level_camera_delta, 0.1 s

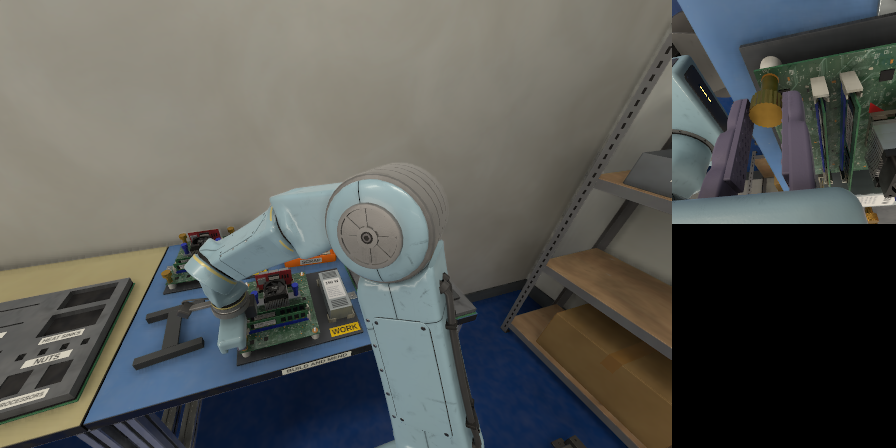R -205 480 322, 0 100 0, -28 0 96, 22. Camera 527, 0 53 85, 100 0 0

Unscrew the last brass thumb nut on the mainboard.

R496498497500445500494
